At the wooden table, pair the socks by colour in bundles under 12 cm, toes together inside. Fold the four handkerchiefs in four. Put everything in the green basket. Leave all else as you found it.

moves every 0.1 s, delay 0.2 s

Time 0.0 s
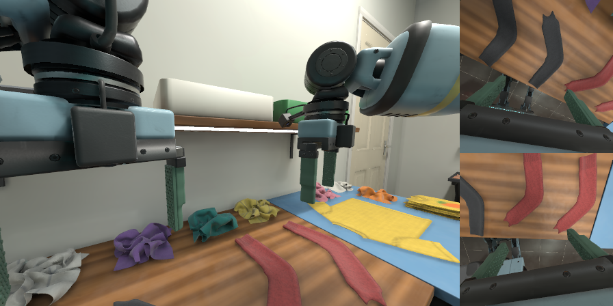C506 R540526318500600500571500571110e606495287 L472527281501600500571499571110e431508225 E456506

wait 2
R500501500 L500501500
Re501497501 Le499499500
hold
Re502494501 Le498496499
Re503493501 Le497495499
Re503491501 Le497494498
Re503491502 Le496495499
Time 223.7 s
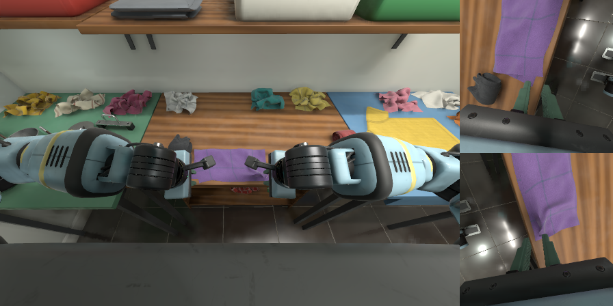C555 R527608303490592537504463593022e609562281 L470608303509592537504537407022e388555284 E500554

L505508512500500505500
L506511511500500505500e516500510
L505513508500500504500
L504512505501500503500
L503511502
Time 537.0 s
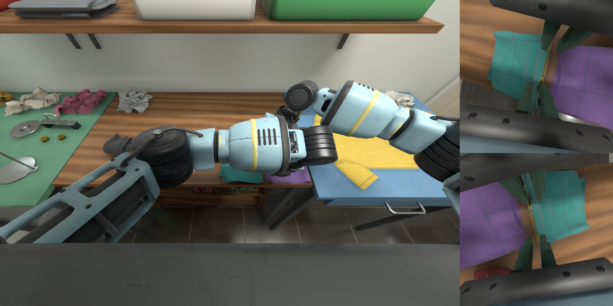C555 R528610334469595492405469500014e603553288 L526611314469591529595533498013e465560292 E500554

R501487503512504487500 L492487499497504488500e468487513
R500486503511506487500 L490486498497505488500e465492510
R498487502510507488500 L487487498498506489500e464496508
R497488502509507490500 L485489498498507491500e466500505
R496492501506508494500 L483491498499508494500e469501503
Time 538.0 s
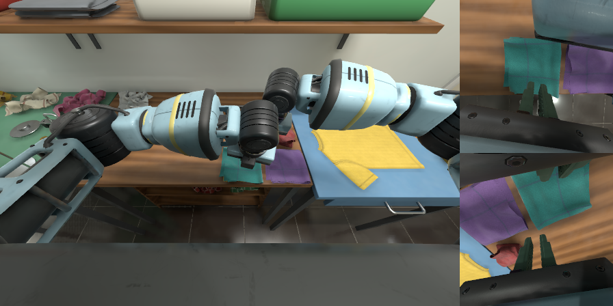C555 R525599335501598522403496522018e595542293 L509600313502596527596506472010e431554299 E500554

R484499495500515504500 L460498498503515505500e461493495
R484499494500517504500 L458498499503515506500
R485499493500517504500e489500504 L459498499503516506500
R486499493501517504503e491500503 L460498499503516506495
R488499494501517504500e491500503 L462499499503516507500
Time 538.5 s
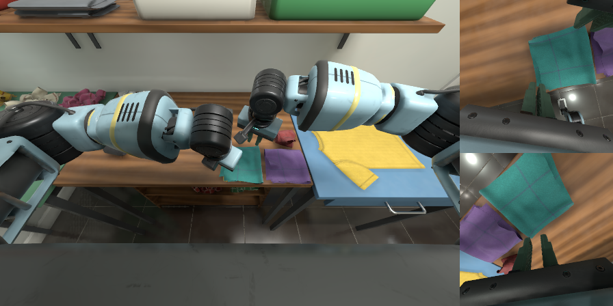C555 R517599332500598522414489550017e590542295 L487599312502594533583517447005e409550295 E500554

R490500494501517504500 L465499499503515507500
R493500494503515504500 L471499501503514506500
R496500494504515504503 L474499502503513506500
R498500494504515504500 L476499503504513507500
R497500494503514504500 L477499505504512507500
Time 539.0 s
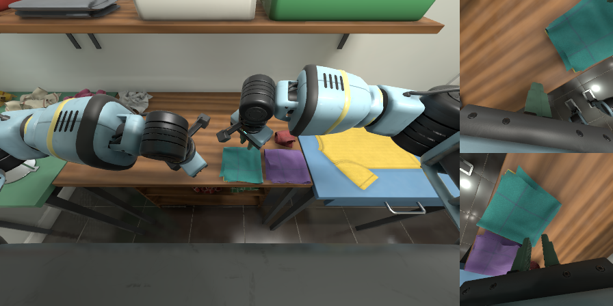C555 R512598328500597526435480573023e587544296 L469598312501592539562530427000e391546288 E500554

R497500494504513504500 L478500507504512506500
R498500494505513504504 L478500509504512506500
R498500494504514505500 L479499510505512507500e483491487
R498500493505514506500 L481499511506512507500e484492487
R498500493505514506500 L482499513505512506500
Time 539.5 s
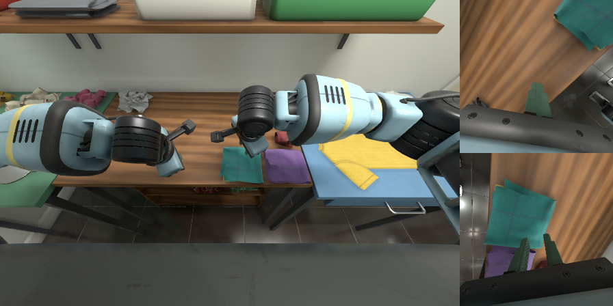C555 R511598325500594534458469586027e587546296 L457598316499589546539543418000e381543280 E500554

R499500493505513506503 L483499514505512507500
R498500493506513506500 L484499515506512507500
R499500493506513506500 L486499516506511507500
R499501493506512505500 L488499515506510507500
R500500495505511505500 L491499513505509506500
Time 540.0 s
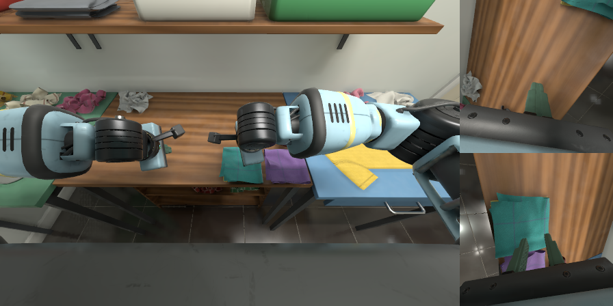C555 R510599321499590544485457589030e587550295 L448598324500583556513555418000e374542274 E500554

R500500496504508504500 L493500511504507504500
R500500497503506503503 L496500508503505503500
R500501498e498499501 L498500504
hold
hold
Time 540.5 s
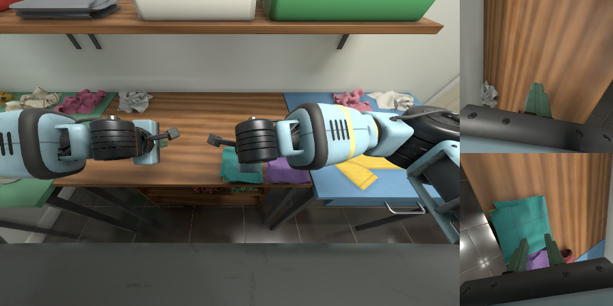C555 R510599319500587550501450587033e587551295 L445597329500579561499561421000e372541271 E500554

hold
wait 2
B502501500
B509505500
B521513500
L499502503500500500500 B533521500
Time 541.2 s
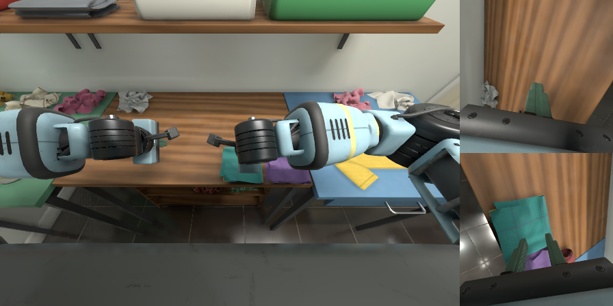C555 R510598319500587550501450587033e586551297 L445597329500579561500561421000e371541273 E500554

B542527500
B546530500
B548531501
B545529501
B538524500
